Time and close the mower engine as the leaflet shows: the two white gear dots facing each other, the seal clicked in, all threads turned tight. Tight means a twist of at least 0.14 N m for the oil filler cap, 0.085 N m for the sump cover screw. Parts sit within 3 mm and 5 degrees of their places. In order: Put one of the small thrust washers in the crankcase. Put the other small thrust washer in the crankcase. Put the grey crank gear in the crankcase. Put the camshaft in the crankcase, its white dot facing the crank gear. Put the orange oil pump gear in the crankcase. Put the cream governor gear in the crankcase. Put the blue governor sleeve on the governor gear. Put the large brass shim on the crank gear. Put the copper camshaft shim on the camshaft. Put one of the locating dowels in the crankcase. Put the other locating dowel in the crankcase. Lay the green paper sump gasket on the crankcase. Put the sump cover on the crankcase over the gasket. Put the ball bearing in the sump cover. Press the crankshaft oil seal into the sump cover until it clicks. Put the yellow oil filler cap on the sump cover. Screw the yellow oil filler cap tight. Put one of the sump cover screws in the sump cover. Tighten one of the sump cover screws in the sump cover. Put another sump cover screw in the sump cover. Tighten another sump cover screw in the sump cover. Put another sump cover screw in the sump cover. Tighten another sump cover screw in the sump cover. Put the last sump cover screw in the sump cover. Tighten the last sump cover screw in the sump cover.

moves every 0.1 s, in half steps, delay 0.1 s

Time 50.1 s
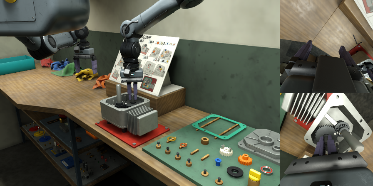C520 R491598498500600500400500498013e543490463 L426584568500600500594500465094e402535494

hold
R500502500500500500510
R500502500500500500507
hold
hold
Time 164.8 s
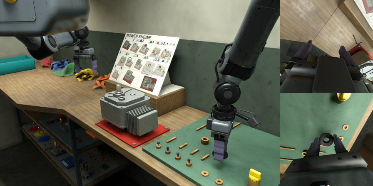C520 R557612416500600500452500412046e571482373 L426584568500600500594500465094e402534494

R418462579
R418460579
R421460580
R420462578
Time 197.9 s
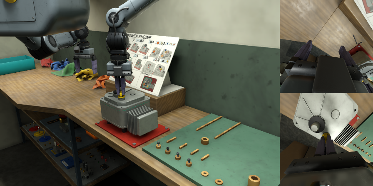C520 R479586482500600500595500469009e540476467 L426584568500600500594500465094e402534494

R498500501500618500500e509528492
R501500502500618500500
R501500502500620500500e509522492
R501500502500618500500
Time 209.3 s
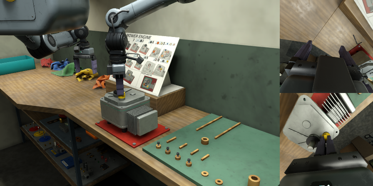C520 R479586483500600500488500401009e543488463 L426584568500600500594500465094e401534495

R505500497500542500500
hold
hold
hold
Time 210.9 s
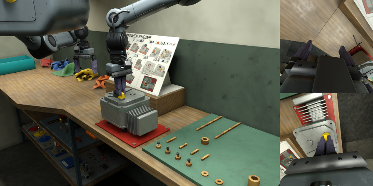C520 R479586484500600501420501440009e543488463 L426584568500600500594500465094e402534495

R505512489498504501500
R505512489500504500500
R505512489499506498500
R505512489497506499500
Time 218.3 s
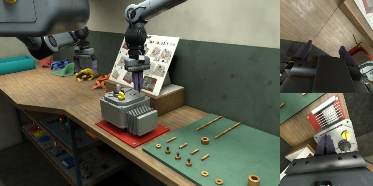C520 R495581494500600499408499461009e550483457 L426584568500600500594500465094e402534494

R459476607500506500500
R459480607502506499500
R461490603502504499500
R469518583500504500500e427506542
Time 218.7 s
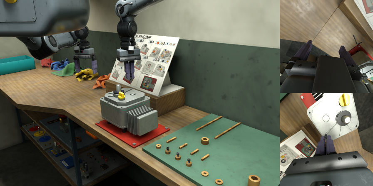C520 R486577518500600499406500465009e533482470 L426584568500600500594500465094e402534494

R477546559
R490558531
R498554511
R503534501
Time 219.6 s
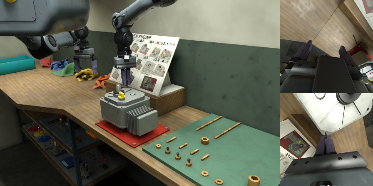C520 R482589526500600499406500466009e523488475 L426584568500600500594500465094e402534495

R501518502
R502520499
R500518500
R500518500
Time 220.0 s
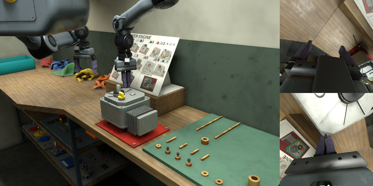C520 R483593526500600500406500466009e523491474 L426584568500600500594500465094e402534495

R500516500
R500510500
hold
hold
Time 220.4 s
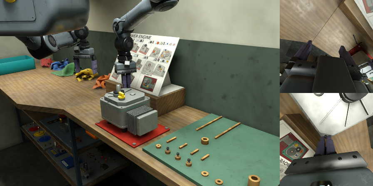C520 R482595526500600500406500466009e522492474 L426584568500600500594500465094e402534495

R504502502500536500500
R508502502500572500500e507516493
R508502502502584499500
R510502501502586499500
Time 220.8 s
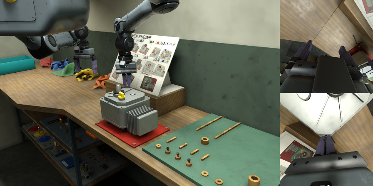C520 R483595526500600500400500507009e523495473 L426584568500600500594500465094e402534495

R509502499501586502500
R509502499500580500500e508520490
R504502499500550500500e502508496
R503502501
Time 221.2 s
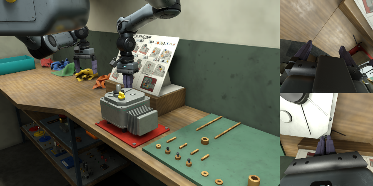C520 R485595526500600500418500557009e525499471 L426584568500600500594500465094e402534495

R501502502500504500500
hold
hold
R500500500
hold
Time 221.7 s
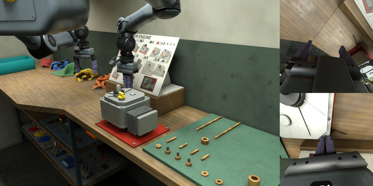C520 R485595526500600500419500558009e525499471 L426584568500600500594500465094e401534495

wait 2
R500500500500500500504
hold
R500500500500498500500
R499502503502476499500
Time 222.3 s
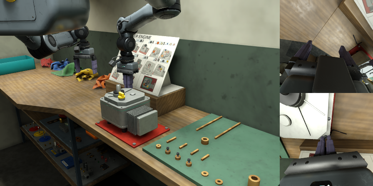C520 R485595526500600500419500558009e525499471 L426584568500600500594500465094e401534495

R497502502502448499500
R492502503500420500500
R491502501500400500500e491476511
R490502499500390500500e491470511
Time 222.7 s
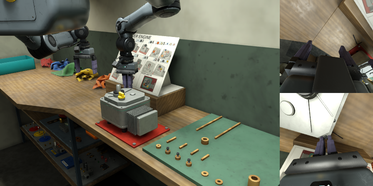C520 R484596526500600500401500515013e523495473 L426584568500600500594500465094e401534495

R492502498500388500494e489470512
R493502497500416500500
R496500498500456500500
R500500500500504500500
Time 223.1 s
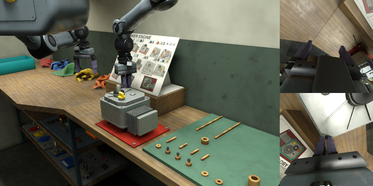C520 R482596526500600500414500448013e522491475 L426584568500600500594500465094e402534495

R504500502500546500500
R509500503500580500500
R511500502500602500500e507522493
R510500501500612500497e509522489
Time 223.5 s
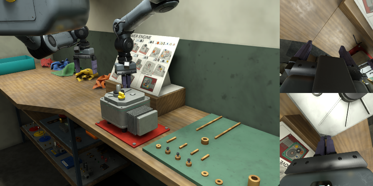C520 R483596526500600500401500487009e523495473 L426584568500600500594500465094e402534495

R511500498500610500504e511526488
R509500499500582500500
R504500499500544500500
R501500502500496500500
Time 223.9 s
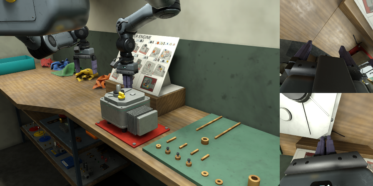C520 R485596526500600500415500553009e524499471 L426584568500600500594500465094e402534495

R497500502500454500500
R491500501500420500500
R490500499500398500500e488472515
R491500501500390500500e491466511
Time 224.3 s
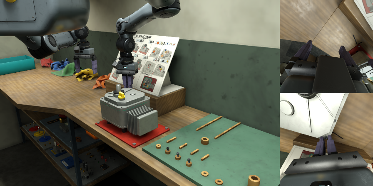C520 R484596526500600500401500515013e523495473 L426584568500600500594500465094e402534495

R490500499500390500494e487470513
R493500497500416500500
R496500498500456500500
R500498500500504500500
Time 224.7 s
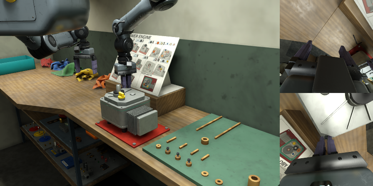C520 R482596526500600500414500448012e521491475 L426584568500600500594500465094e402534495

R505500504500546500500
R507500503500580500500
R509500503500602500497e509522489
R510500501500612500497e509522489
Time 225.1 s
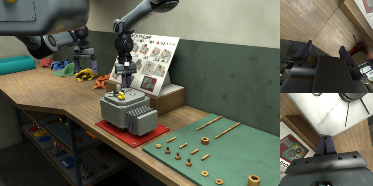C520 R483596526500600500401500487009e523495473 L426584568500600500594500465094e402534495

R512500499500610500504
R509498499500582500500
R504498499500544500500
R501498502500496500500
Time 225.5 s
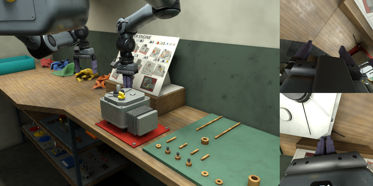C520 R485596526500600500416500554012e524499471 L426584568500600500594500465094e401534495

R497500502500454500500
R491502501500420500500
R490500499500398500500e490470514
R490500499500388500500e490464514
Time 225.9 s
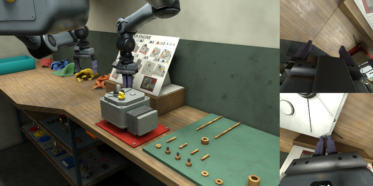C520 R484596526500600500401500515013e523495473 L426584568500600500594500465094e401534495

R490500499500388500494e489470512
R493500497500418500500e493480507
R496500498500456500500
R500500500500504500500
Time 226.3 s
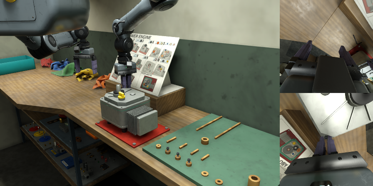C520 R482596526500600500414500448013e521491475 L426584568500600500594500465094e401534495

R504500502500546500500
R508500502500580500500
R511500502500602500500e509522492
R510500501500612500497
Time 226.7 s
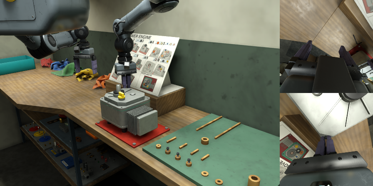C520 R483596526500600500401500487009e523495473 L426584568500600500594500465094e401534495

R511500498500612500503
R508500497500582500500
R504500499500546500500
R503500501500520500500
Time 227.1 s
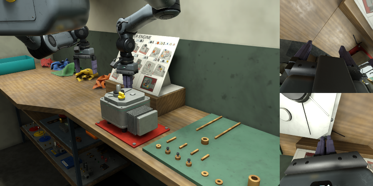C520 R485596526500600500416500554012e524500471 L426584568500600500594500465094e402534495

hold
hold
hold
hold
R496498501500470500500
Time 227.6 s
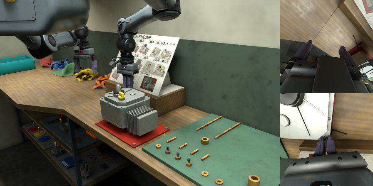C520 R485596526500600500418500558012e524500471 L426584568500600500594500465094e402534495

R494498502500440500500e496480508
R492500503500414500500
R491500501500396500500
R489500498500388500500e490468514
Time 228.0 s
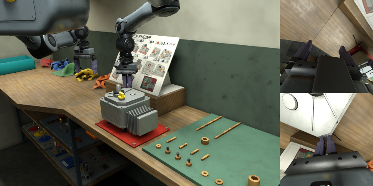C520 R483596526500600501400500500012e523496473 L426584568500600500594500465094e401534495

R491500497500392500495
R494498499500424500500
R497498499498466501500
R501500502498514501500
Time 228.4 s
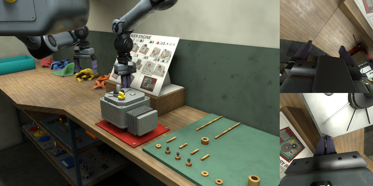C520 R482596526500600500415500447009e521491475 L426584568500600500594500465094e402534495

R504500502500552500496
R507500503500584500500
R508500502500604500500e511524488
R510500501500612500500
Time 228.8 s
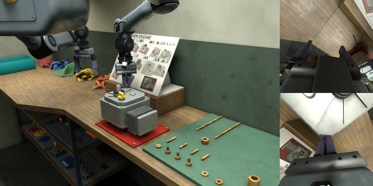C520 R483596526500600500400500502009e523495473 L426584568500600500594500465094e402534495

R509500499500608500510
R506500498500576500504
R502500499500534500500
R498500501500486500500e499490503
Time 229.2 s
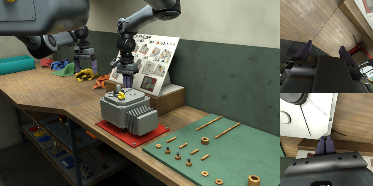C520 R485596526500600500416500555009e525500471 L426584568500600500594500465094e402534495

R497500502500446500500
R494498502500416500500
R491500501500396500500
R490500499500388500500e489470512
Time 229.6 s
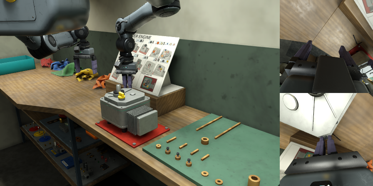C520 R483596526499600500400499500013e523496473 L426584568500600500594500465094e402534495

R491500497500392500494e489468512
R493500497500426500500e493476507
R497500499500466500500
R501500502500512500500
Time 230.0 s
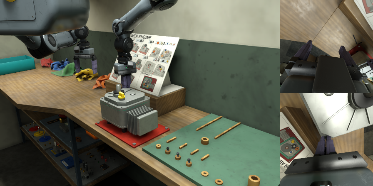C520 R482596526499600500415499447009e521491475 L426584568500600500594500465094e401534495

R504500502500554500497
R507500503500586500500
R508500502500604500500
R510500501500612500500e511524488
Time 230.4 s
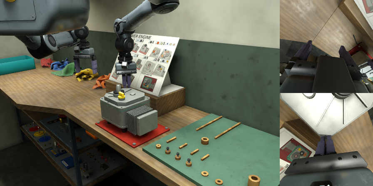C520 R483596526500600500400500502009e523496473 L426584568500600500594500465094e401534495

R509500499500608500504e511520488
R506500498500576500500e509516489
R503500501500534500500
R498500501500486500500
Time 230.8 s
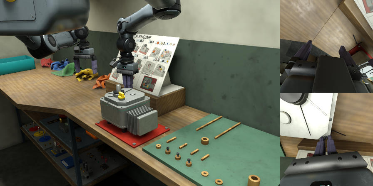C520 R485596526500600500416500555013e525499471 L426584568500600500594500465094e401534495

R496500501500446500500
R493500500500416500500
R491500501500396500500e488470515
R488500501500388500500
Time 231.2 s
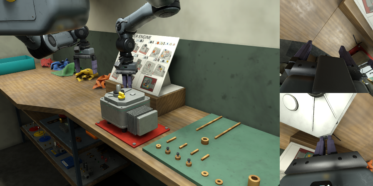C520 R483596526500600500400500500013e523495473 L426584568500600500594500465094e401534495

R492500498500394500494
R495500496500424500500
R498500497500464500500
R501500502500512500500
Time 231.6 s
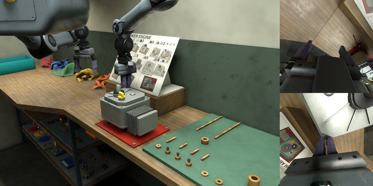C520 R482596526499600500416500446009e522491475 L426584568500600500594500465094e402534495

R504500502500554500500
R507500503500586500500e507518493
R508500502500604500497
R510500501500612500500
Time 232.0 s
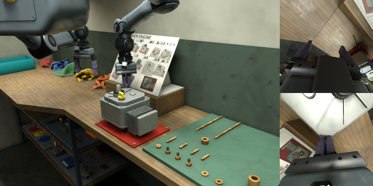C520 R483596526500600500400500501009e523495473 L426584568500600500594500465094e402534495

R509500499500608500504
R506500498500576500500e506512494
R504500499500540500500
R503500501500516500500
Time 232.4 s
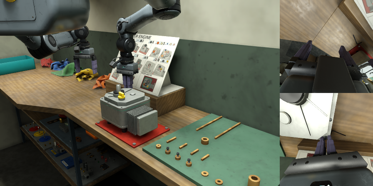C520 R485596526500600500417500556013e525499471 L426584568500600500594500465094e402534495

R500500500
hold
hold
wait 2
R497500499500470500500
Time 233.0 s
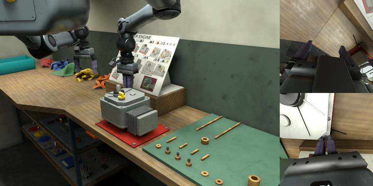C520 R485596526500600500418500558013e525499471 L426584568500600500594500465094e401534495

R494500502500438500500
R492500503500414500500
R491500501500398500500
R490500499500388500500e491468511
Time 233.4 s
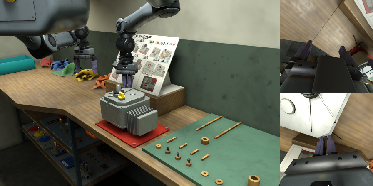C520 R484596526500600500401500511013e523496473 L426584568500600500594500465094e401534495

R491500497500392500494e491466511
R496498498500424500500
R498500497500466500500
R500500500500514500500
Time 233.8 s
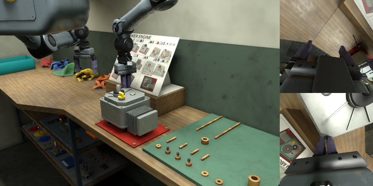C520 R482596526500600500415500447009e522491475 L426584568500600500594500465094e401534495

R504500502498554501500
R507500503500584500497
R508500502500604500500e509522492
R509500499500612500500
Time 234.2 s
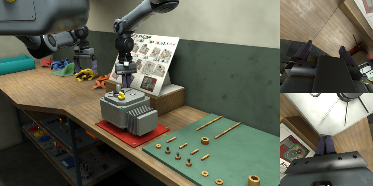C520 R483596526500600500400500491009e523495473 L426584568500600500594500465094e401534495

R509500499500608500504
R506500498500576500500
R503500498500534500500
R498500501500486500500
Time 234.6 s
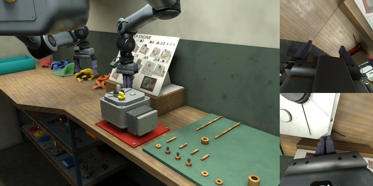C520 R485596526500600500416500554008e525500471 L426584568500600500594500465094e402534495

R497500502500446500500
R494500502500416500500e492474513
R490500499500396500500
R488498501500388500500
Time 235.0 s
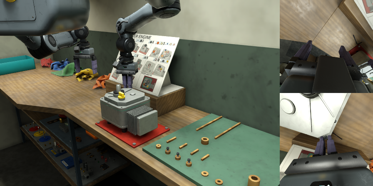C520 R484596526500600500401500511013e523495473 L426584568500600500594500465094e402534495

R490500499500394500494
R495500496500424500500e491478511
R498500497500464500500
R501500502500514500500
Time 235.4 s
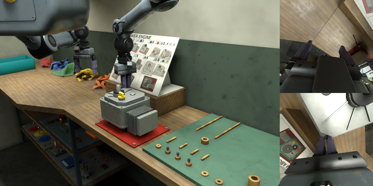C520 R482596526500600500415500447010e522491475 L426584568500600500594500465094e402534495

R504500502498554501500
R507500503500584500500
R508500502500604500497
R510500501500612500497e513524487
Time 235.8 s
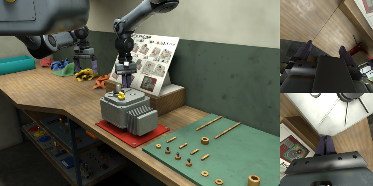C520 R483596526500600500400500491009e523496473 L426584568500600500594500465094e402534495

R509500499500608500504e511520488
R506500498500576500500
R503500501500534500500
R499500503500488500500
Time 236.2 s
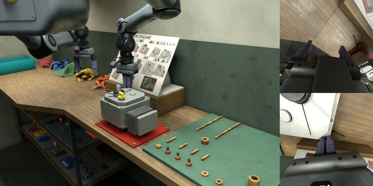C520 R485596526500600500416500554013e525499471 L426584568500600500594500465094e402534495

R496500501500448500500
R493500500500414500500
R491500501500394500500e488468515
R490500499500388500500
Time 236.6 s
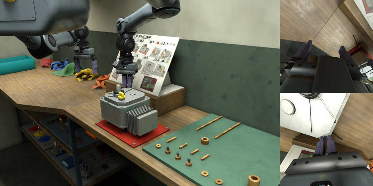C520 R484596526500600500401500510013e523495473 L426584568500600500594500465094e402534495

R492500498500394500494
R493500497500424500500
R496498498500464500500
R501500502500514500500
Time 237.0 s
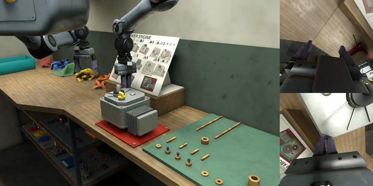C520 R482596526500600500415500447013e521491475 L426584568500600500594500465094e402534495

R504500502500554500500
R507500503500586500500e507518493
R508500502501604502497
R509500499501612502497
